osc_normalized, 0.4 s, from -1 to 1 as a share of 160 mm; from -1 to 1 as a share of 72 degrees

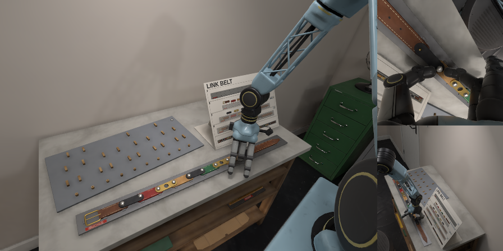R 465 -317 23, -3 4 -100, -57 82 5, 16, tips 0 -21 157, 30 111 168, 0 18 160, -30 110 168. Camera 161 298 633, 57 -57 -59, -67 -74 6

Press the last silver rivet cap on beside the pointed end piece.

[-0.007, 0.128, 0.197, 0.000, 0.000, 0.000, 0.79, 0.000, 0.000, 0.000, 0.000, 0.055, -0.045, 0.000, 0.000, 0.000, 0.000, 0.054, -0.044]
